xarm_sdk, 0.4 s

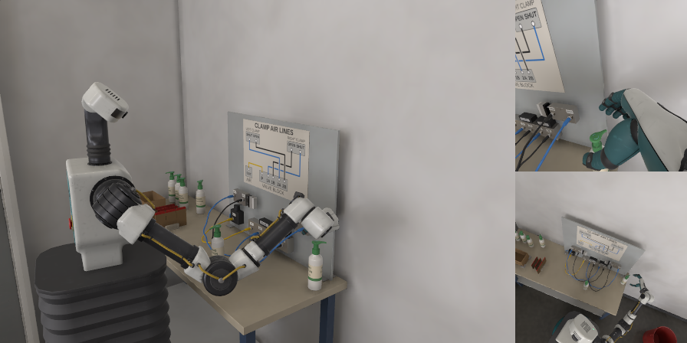R 642 -182 273, 7 75 -66, 95 16 28, 75, tips 15 2 124, 21 91 126, 4 92 125, -13 92 121, -28 94 108. Base. Camera -109 -1276 809, 43 87 -26, 90 -44 0
arm.set_servo_cartesian([642.0, -182.0, 272.8, 156.8, -44.4, 116.5])
arm.set_gripper_position(664)
arm.move_thumb(14.8, 1.6, 124.2)
arm.move_index(21.1, 91.4, 125.6)
arm.move_middle(3.6, 91.8, 124.9)
arm.move_ring(-12.8, 92.2, 121.4)
arm.move_little(-27.9, 93.7, 107.6)
base.move(0.0, 0.0, 0.0)

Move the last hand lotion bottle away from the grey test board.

arm.set_servo_cartesian([647.2, -204.6, 251.1, 163.4, -46.9, 112.0])
arm.set_gripper_position(665)
arm.move_thumb(14.8, 1.6, 124.1)
arm.move_middle(3.7, 91.9, 124.9)
arm.move_little(-27.8, 93.8, 107.8)
